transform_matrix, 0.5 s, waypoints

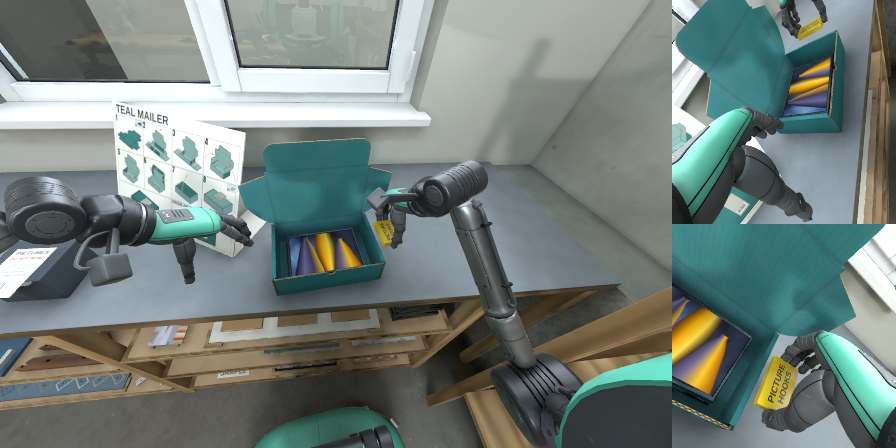R 475 -216 883, -1 1 -100, 100 1 -1, 65, tips 15 7 125, 21 87 125, 4 88 125, -13 85 122, -28 84 109. L 443 136 902, 4 -5 -100, -56 83 -7, 96, tips 15 12 123, 21 -105 124, 4 -106 125, -12 -107 121, -29 -104 102. Base. Head -12 36. Camera 158 -18 1258, 68 -16 -72, -20 -98 3
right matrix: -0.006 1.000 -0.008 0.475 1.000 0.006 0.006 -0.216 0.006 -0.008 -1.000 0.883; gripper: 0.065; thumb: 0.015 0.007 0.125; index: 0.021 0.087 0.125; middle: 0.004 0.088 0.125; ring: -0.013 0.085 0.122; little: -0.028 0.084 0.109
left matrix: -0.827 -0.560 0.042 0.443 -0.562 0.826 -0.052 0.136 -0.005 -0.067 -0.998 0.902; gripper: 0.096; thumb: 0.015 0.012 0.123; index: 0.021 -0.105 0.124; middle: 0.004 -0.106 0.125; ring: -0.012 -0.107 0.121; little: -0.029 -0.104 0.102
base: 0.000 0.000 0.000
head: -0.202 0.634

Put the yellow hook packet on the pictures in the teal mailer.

right matrix: -0.162 0.987 0.015 0.481 0.987 0.161 0.010 -0.083 0.007 0.016 -1.000 0.878; gripper: 0.050; thumb: 0.015 0.018 0.124; index: 0.021 0.080 0.125; middle: 0.004 0.084 0.125; ring: -0.013 0.084 0.122; little: -0.027 0.084 0.109
left matrix: -0.827 -0.560 0.042 0.443 -0.561 0.826 -0.053 0.136 -0.005 -0.068 -0.998 0.902; index: 0.021 -0.106 0.124; little: -0.029 -0.105 0.102
